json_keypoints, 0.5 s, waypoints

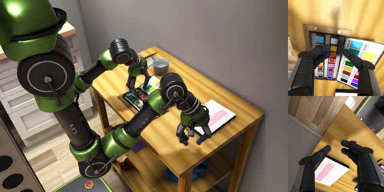R 425 -378 62, 0 0 -100, -65 76 0, 25, tips 0 -21 145, 12 21 147, -12 20 147. L 474 -4 37, 0 0 -100, 100 1 0, 31, tips 0 26 146, 12 -22 146, -12 -21 146. Base. Camera -32 -770 771, 43 63 -65, 79 -61 -6
{"right": {"points": [425.0, -378.4, 181.9, 439.1, -395.2, 61.8, 410.1, -361.2, 62.0], "thumb": [0.0, -21.3, 145.5], "index": [11.5, 20.6, 146.9], "middle": [-11.5, 20.4, 146.9]}, "left": {"points": [474.2, -4.1, 156.5, 499.7, -4.0, 36.6, 449.0, -4.5, 36.5], "thumb": [0.0, 26.4, 146.4], "index": [11.5, -21.6, 146.4], "middle": [-11.5, -21.2, 146.3]}, "base": [0.0, 0.0, 0.000]}

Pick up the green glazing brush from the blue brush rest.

{"right": {"points": [424.5, -378.3, 182.2, 438.7, -395.1, 62.1, 409.7, -361.1, 62.2], "thumb": [0.0, -21.9, 145.4], "index": [11.5, 20.5, 146.9], "middle": [-11.5, 20.5, 146.9]}, "left": {"points": [473.0, -4.1, 188.2, 501.0, -3.9, 68.3, 445.3, -4.5, 68.2], "thumb": [0.0, 27.2, 145.3], "index": [11.5, -25.0, 146.4], "middle": [-11.5, -25.2, 146.3]}, "base": [0.1, -0.1, 0.000]}
